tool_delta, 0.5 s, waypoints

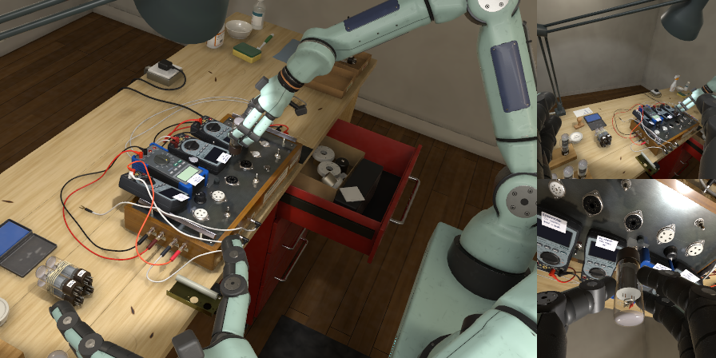R 42 784 1089, -51 86 5, -10 0 -100, 20, tips 0 -22 176, 15 21 178, -15 22 178. L -52 471 360, -43 13 89, 86 -24 45, 152, tips 0 92 177, 15 -91 178, -15 -91 178. Camera 1017, 9 65 76, 99 -14 0

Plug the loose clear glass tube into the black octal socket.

R539435521500500501486t500522491i500483494m500481493 L500500500500500500500t500500500
